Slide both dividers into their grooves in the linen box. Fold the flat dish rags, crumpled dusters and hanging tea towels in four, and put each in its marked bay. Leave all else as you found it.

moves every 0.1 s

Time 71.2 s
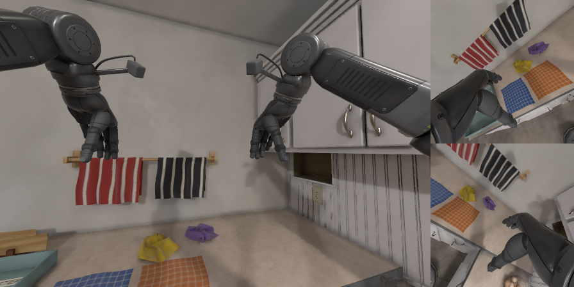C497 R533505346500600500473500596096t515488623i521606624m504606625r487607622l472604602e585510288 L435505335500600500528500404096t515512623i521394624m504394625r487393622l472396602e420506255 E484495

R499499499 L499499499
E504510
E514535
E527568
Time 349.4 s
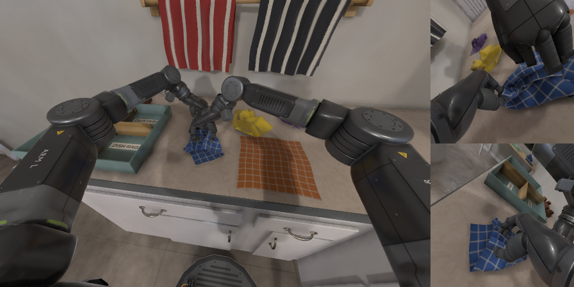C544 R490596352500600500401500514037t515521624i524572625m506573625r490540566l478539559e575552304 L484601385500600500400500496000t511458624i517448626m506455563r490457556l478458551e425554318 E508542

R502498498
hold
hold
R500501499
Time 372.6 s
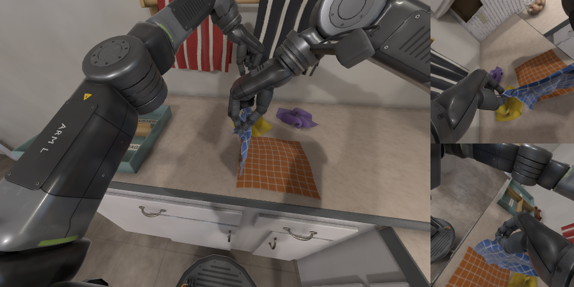C544 R518555317500600500401500514000t519548621i526557626m506551623r490543556l478542551e607533284 L526547371500600500400500500000t511458624i517448626m506455563r490457556l478458551e465526313 E508542

R499503499 L498513499500502499500
R499503499 L499515499500503499500e489505504
R498504499 L499515499500503500500e493505503
R499504499 L499513499501503500500e494506503
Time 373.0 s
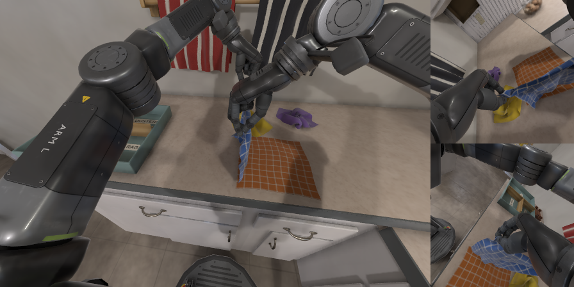C544 R518557317500600500401500514000t519548621i526557626m506551623r490543556l478542551e607534284 L526553371500600500400500504000t511458624i517448626m506455563r490457556l478458551e461528315 E508542

R499504498 L499514499e493508505
R499503498 L499512499500502500500
R499501499500499501500 L499508499
R499500499
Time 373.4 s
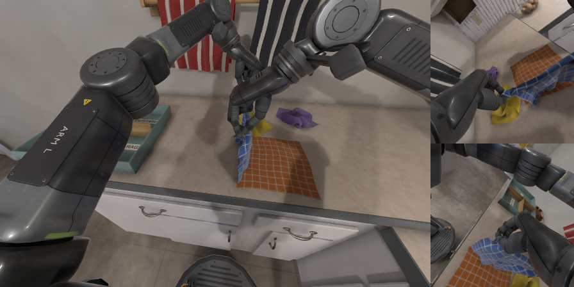C544 R518558317500600500401500513000t519548621i526557626m506551623r490543556l478542551e607534284 L526557371500600500400500506000t511458624i517448626m506455563r490457556l478458551e459530316 E508542

R499499499500500500500
R499499498
hold
hold
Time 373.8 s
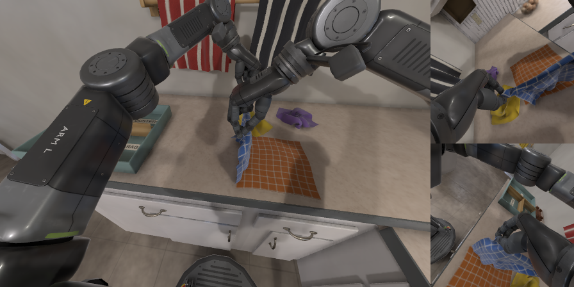C544 R518558317500600500401500514000t519548621i526557626m506551623r490543556l478542551e608534284 L526557371500600500400500506000t511458624i517448626m506455563r490457556l478458551e459531316 E508542

hold
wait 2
R499499499
hold
R495501500 L494501499
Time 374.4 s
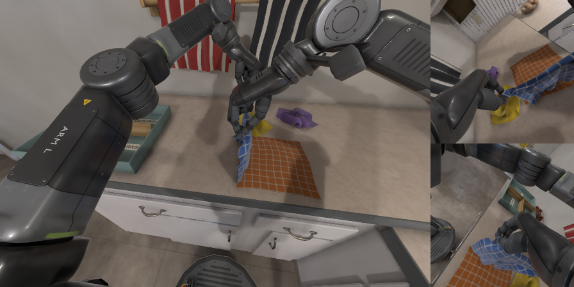C544 R518558317500600500401500514000t519548621i526557626m506551623r490543556l478542551e607534284 L526557371500600500400500506000t511458624i517448626m506455563r490457556l478458551e459530316 E508542

R486505501 L485506501500501500500
R473509503 L472510503
R459511505 L459512505
R450511507e465493521 L449511506
